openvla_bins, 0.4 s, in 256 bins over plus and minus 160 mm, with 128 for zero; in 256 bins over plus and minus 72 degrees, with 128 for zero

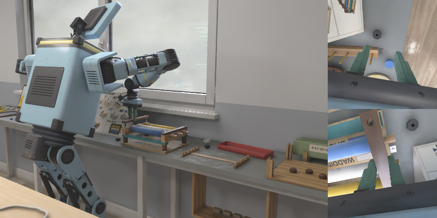R -185 58 1955, 0 99 16, -80 -10 59, 23. L -611 -15 2225, -1 99 17, -72 11 -68, 46. Base. Camera 1274, 1 -99 -16

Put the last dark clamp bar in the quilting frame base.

129 141 130 128 128 128 0 128 128 128 128 128 128 107 128 128 128
